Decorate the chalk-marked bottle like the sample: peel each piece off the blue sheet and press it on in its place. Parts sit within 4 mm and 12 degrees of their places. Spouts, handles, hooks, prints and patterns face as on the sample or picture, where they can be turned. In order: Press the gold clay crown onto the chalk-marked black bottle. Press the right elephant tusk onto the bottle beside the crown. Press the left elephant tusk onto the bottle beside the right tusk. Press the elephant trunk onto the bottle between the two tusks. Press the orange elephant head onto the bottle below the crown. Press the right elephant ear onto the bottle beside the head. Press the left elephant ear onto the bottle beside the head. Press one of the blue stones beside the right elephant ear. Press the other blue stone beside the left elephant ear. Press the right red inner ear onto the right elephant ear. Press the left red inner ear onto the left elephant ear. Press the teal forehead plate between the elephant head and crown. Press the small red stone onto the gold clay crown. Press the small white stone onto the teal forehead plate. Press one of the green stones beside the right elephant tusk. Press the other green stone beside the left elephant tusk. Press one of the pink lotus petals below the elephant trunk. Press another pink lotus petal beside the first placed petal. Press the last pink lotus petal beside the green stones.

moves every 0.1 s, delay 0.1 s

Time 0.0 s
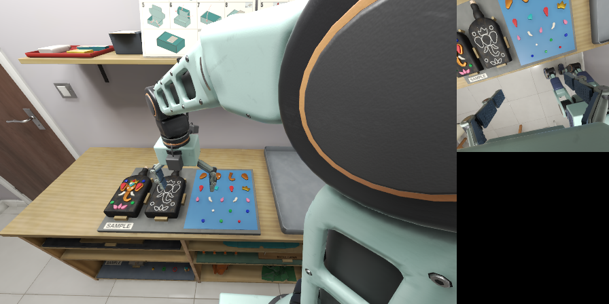C540 R471605333500600500600500494138e522506268

hold
B500502500
B500506500
B499512501
B498517502
B498523502
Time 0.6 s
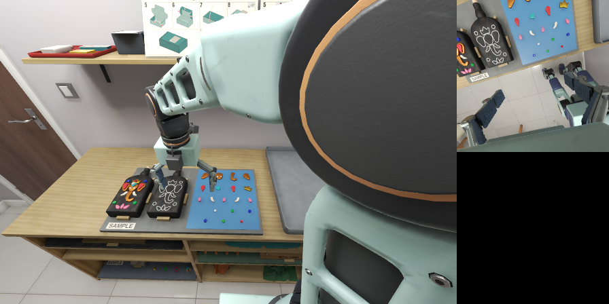C540 R471605333500600500600500494138e522506268

B498527502
B498531502
B498533503
B498535503
B497535503
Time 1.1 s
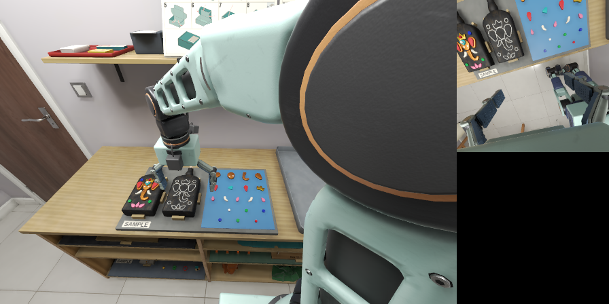C540 R471605333500600500600500494138e524506268

B497535503
B497533503
B498531502
B498528502
B498523502
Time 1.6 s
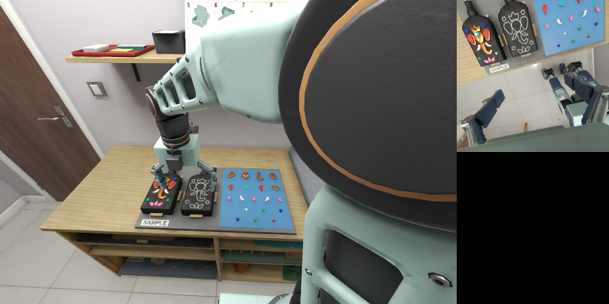C540 R471605333500600500600500494138e523506268

B499519502
B499514501
B499508501
hold
hold
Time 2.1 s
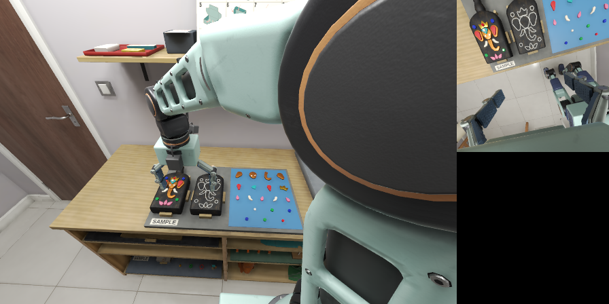C540 R471605333500600500600500494138e522506268

hold
hold
R507503504500497500460
R516506509500495500460
R526510514500492500460
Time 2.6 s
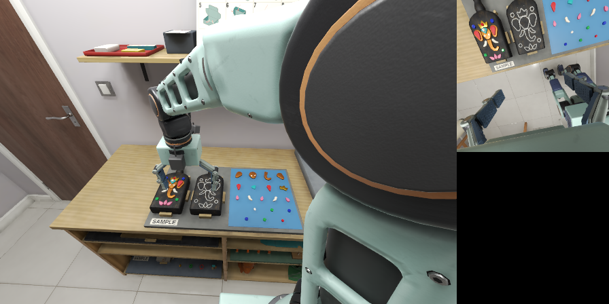C540 R473606334500600500600500497137e522506268

R532513519500489500460
R539517522500487500460
R542519524500487500460
R544519524500487500460
R543518525501487500462
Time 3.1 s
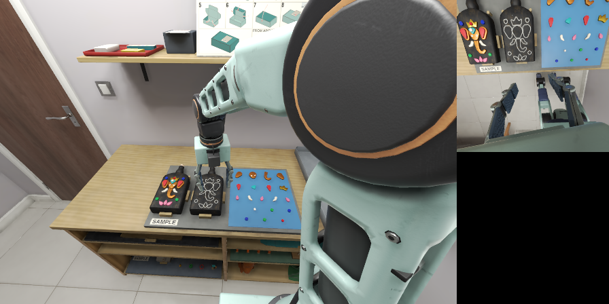C540 R493614345500600500598500519072e523506272

R543519525501487500500
R544520524500486499500
R543520524500486499500
R543521525501487500500
R543521524501487500500
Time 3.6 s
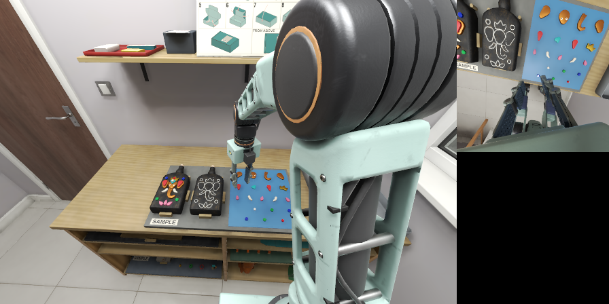C540 R517625358500600500590500543041e523509283

R543521524501487500500
R542521524501487500500
R542523524501486499500e508515531
R542523523501486499500e510517531
R541523523501487500500e515519530
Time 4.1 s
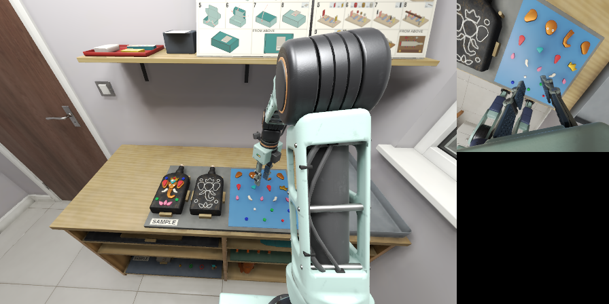C540 R540637371500600500576500565041e527516300

R541524523501487500500
R541526523501487500500
R540528523501487500500
R539529522501487500500
R535530519501486500500
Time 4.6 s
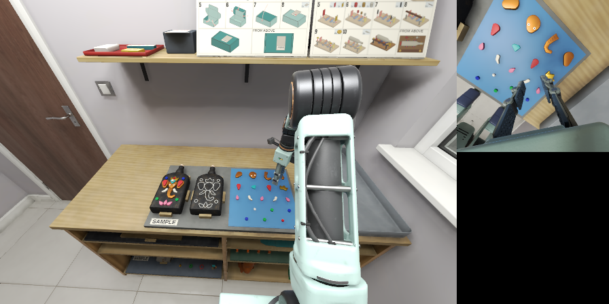C540 R562651384499600499558501581041e538528316

R531530517501487500500
R522527512501489499500
R513522507501492499500
R505514503501495500500
R502507502501497500500
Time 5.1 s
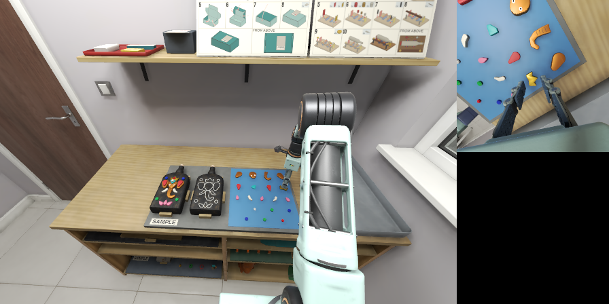C540 R575666391500600499540501592041e549541327

R500503500
hold
hold
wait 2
R499505499
R498509497
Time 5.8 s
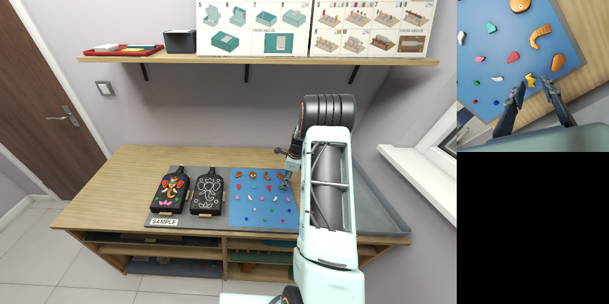C540 R575667391500600500539500592041e550542328

R498511498
R499510499
R500509500
R500508500
R500506500
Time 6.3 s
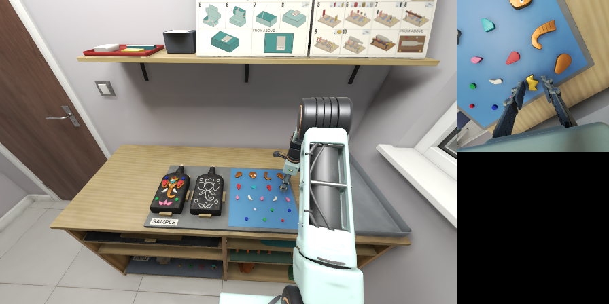C540 R575672390500600500539500592041e550545329

R500504500
hold
hold
R500502499500500500497
R500500499500500500492
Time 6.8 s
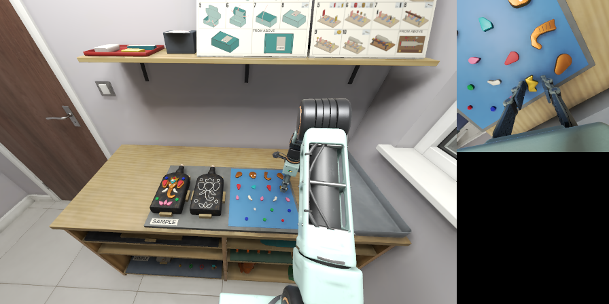C540 R575673391500600500539500592041e550545330

hold
R500499500500500500489
hold
hold
hold
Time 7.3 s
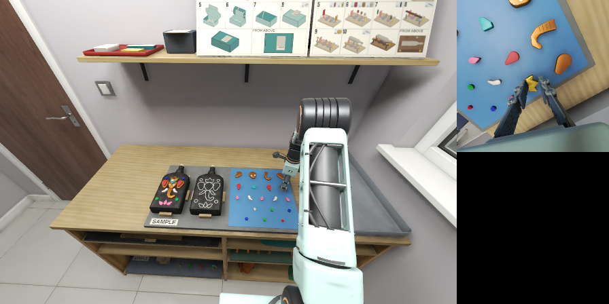C540 R575673390500600500539500592028e550545329

R500500500500500500493
R500500500500500500504
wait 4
R499496500500499500500
R497492500500498500500
R488489500500497500500
R476488500499496500500e484491497
R464487501499496500500e478490496
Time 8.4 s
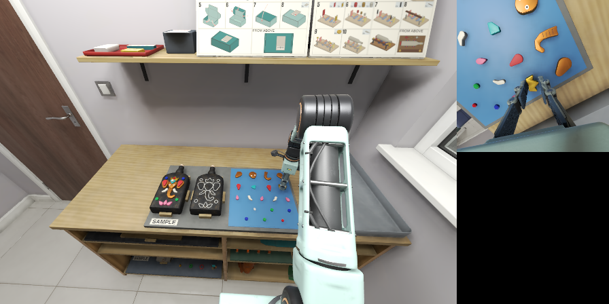C540 R571669390500600500535500594028e549543328

R456488501500496500500e476490495
R453489501500495500500e475490494
R453490501500495500500
R452491501499496501500
R452492501499496501500
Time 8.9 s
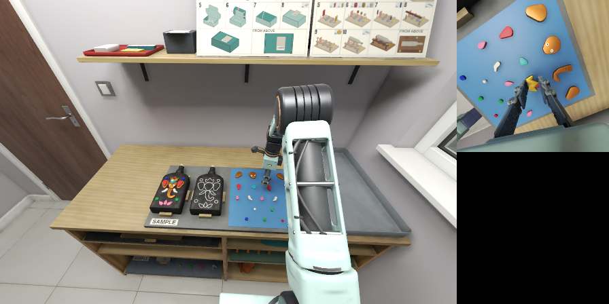C540 R547663391500600500527500596028e536537325

R453492501500495500500
R452493501500495500500
R452493501500496501500
R452493501500496501500
R453493501500495500500e475502496
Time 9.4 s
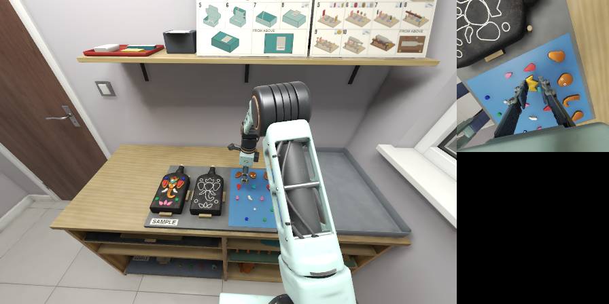C540 R520659391500600500519500598028e524536323

R452494501500495500500
R451496501500496500500
R452496501500496500500
R452496501500495501500
R454497501500495501500
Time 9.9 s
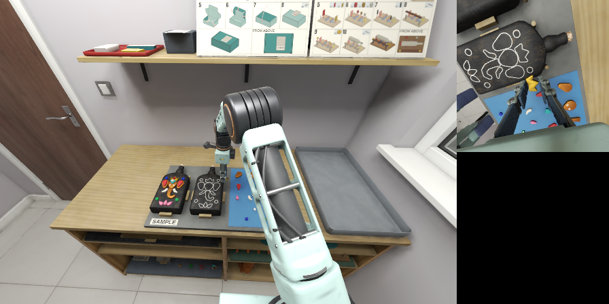C540 R494656392500600500511500599028e512538321

R462500501500496500500
R472502501
R484502501501499501500
R493502500501499501500
R498502500
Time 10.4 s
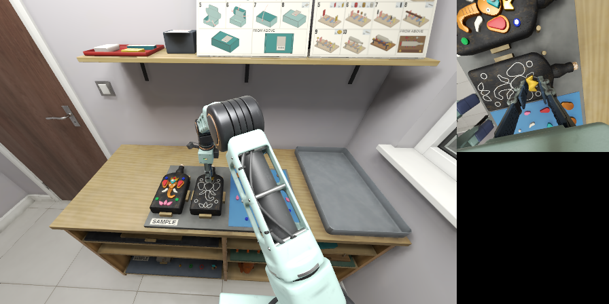C540 R478656393500600500505500600028e504542321

hold
hold
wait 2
R501501501
R501503502
R501506501
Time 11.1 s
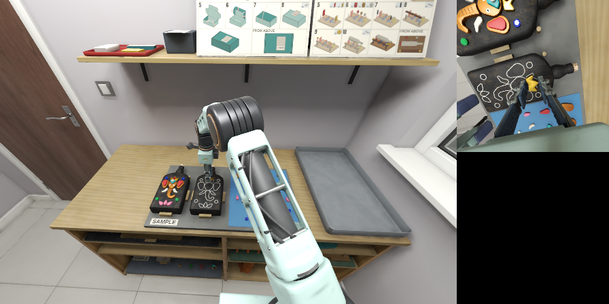C540 R478657393500600500505500600028e504543322

R500508500
R500507500
R500504500
hold
hold
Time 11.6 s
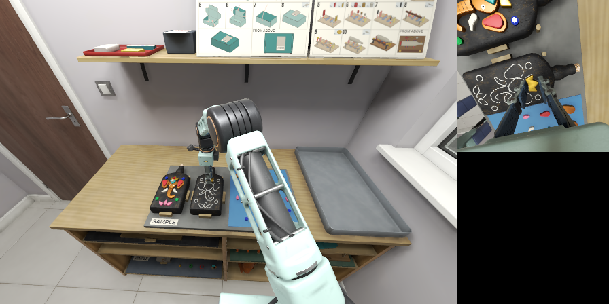C540 R478660393500600500505500600028e504544323

R500500500
hold
R500500500499500500510
R500500500499500500505
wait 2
R500499500
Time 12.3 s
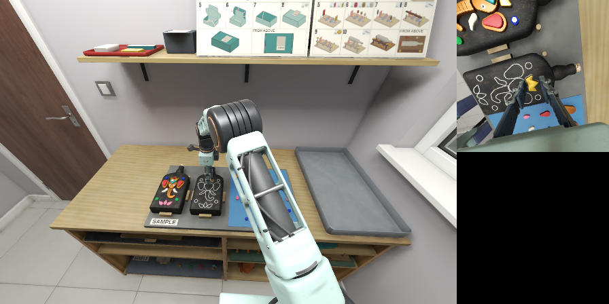C540 R478660393500600499505501600033e504545323

R500495500
R500491500501500500474
R500493500
hold
R500500500
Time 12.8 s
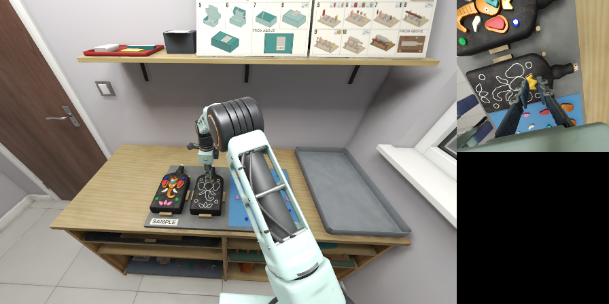C540 R478657393500600500505500600016e504543322

hold
R500505500
R500509500
R500507500
hold
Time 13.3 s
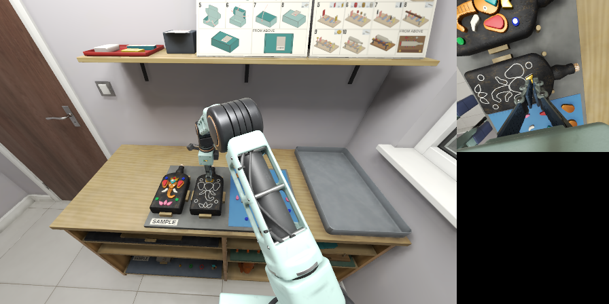C540 R478659393500600500505500600004e504544322

hold
R500491500
R503479499499501500500
R517480494500506500500
R532492489500512500520e509481489
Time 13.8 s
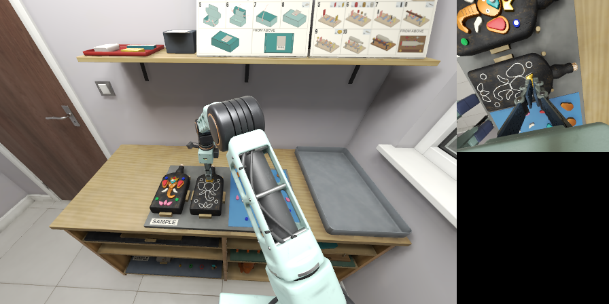C540 R479654393500600500506500600005e505542321

R541502486500519500500
R543506485500525499500
R544508484499529499500
R544509484499530500500
R544511484499531500500
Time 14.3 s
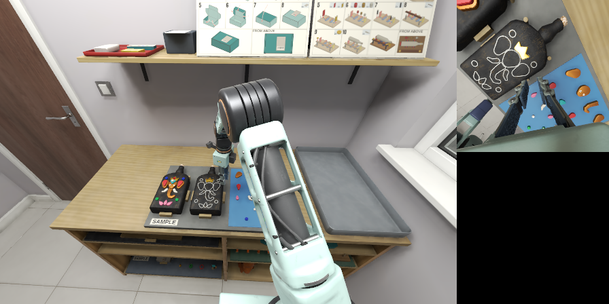C540 R499655385500600500543500590025e510533316

R543513484500531499500
R541516485500531499500
R539518486499530500500
R532519489499525500500
R520517493499519499500
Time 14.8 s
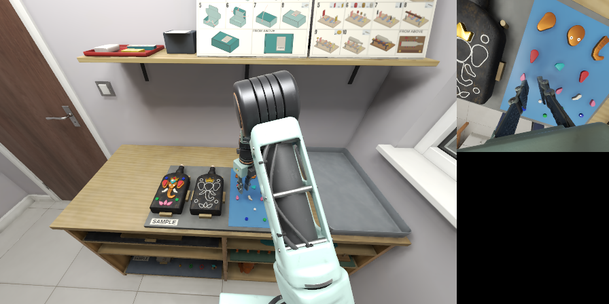C540 R523663377500600500586500551025e516530316

R510512496500513499500
R503507499500507500500
R501503500
hold
hold
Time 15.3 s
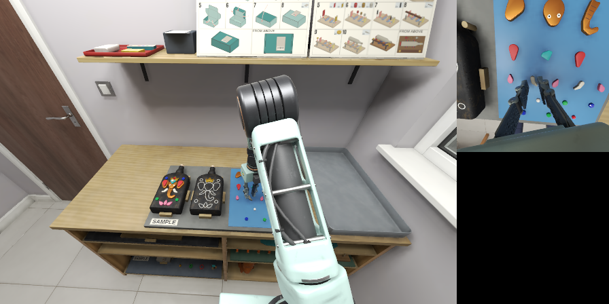C540 R528668375500600500595500531025e517533318

hold
hold
R500504501
R500509501e495506504
R500511500e495507505
R500509500e499505504
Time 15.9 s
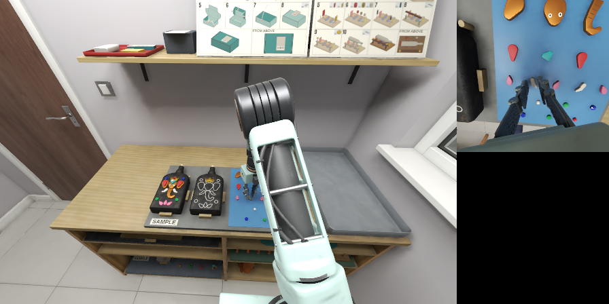C540 R528671375500600500595500532025e516534319

R501507500
R501505500
hold
hold
R500501500500500500497
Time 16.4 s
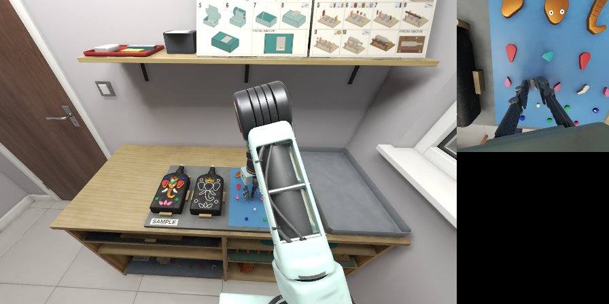C540 R528673375500600500595500532025e516536321

R500500500500500500493
hold
R500499500500500500491
hold
hold
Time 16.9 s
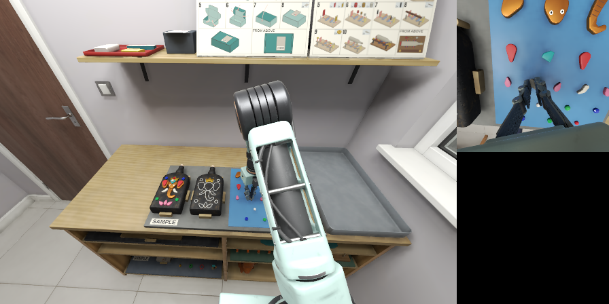C540 R528673375500600500595500532012e516536321

hold
R500500500500500500496
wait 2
R500495500500499500500
R499490500500497500500
R494483500500496500500
R487478500500496500500
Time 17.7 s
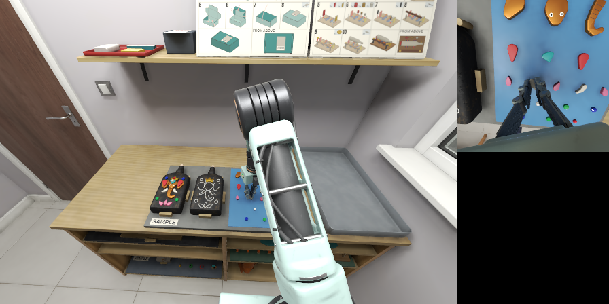C540 R528671375500600500594500534012e516534320

R476476499500495499500
R467478499499494499500
R460481499499494500500
R458485499500495501500
R458489499500494500500
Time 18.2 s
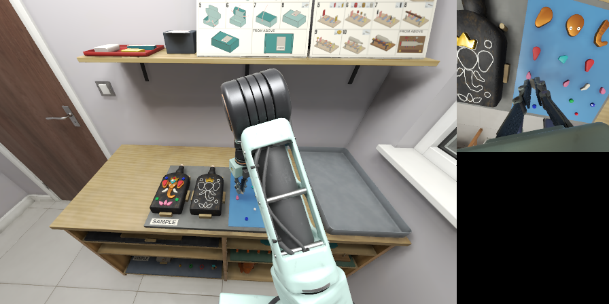C540 R514659375501600500590500543012e510529312

R457492499500494500500
R456495499500495500500
R457497499500495501500
R465501499500495501500e484507498
R474504500500496501500
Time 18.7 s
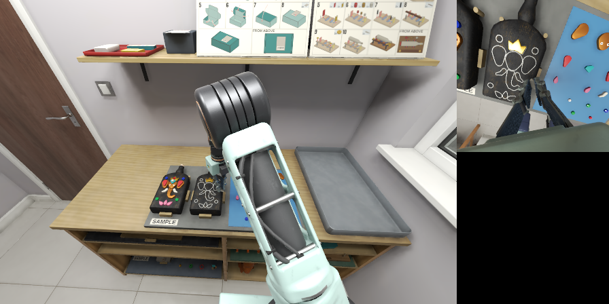C540 R491655374501600500586500552012e502530308

R484505500
R493504500500499500500
hold
hold
hold
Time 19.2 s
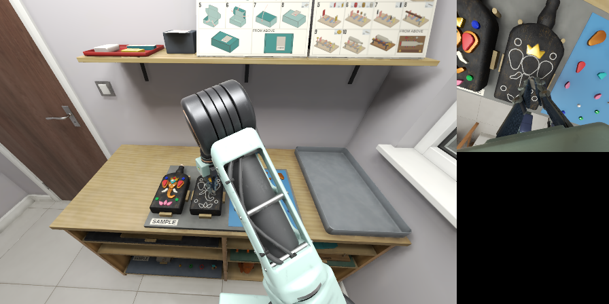C540 R483657374500600500583500555012e497532308

R500500500
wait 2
R500502500
R500504500500501500500
R500506500
R500508499
R500507500
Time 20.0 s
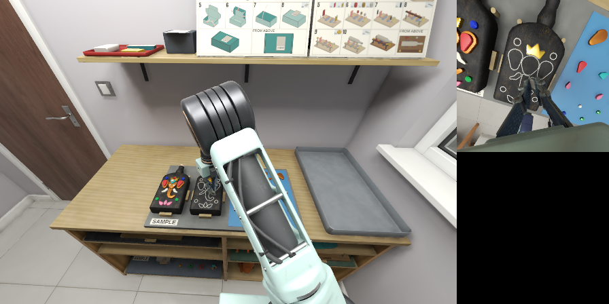C540 R483658374500600500584500554012e497533308

R500504500
hold
hold
R500500500500500500510
R500500500500500500506
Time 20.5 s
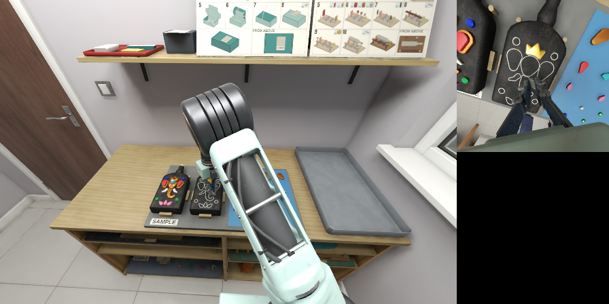C540 R483660374500600500584500554012e497534309

hold
hold
R500497500
R500492500
R500491500500500500482
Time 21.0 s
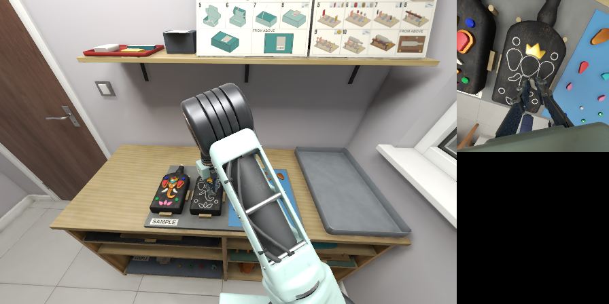C540 R483660374500600500584500554018e497533309

hold
hold
hold
R500503500
R500507500
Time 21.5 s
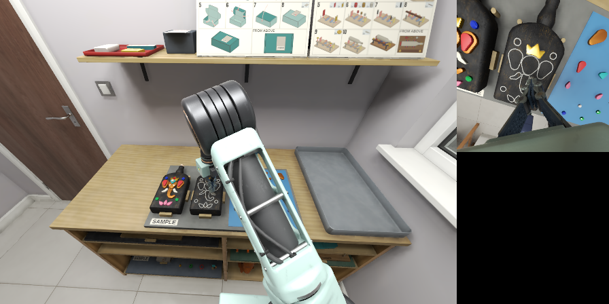C540 R483657374500600500584500554000e497532308

R500508500
hold
hold
R500491500
R503479500
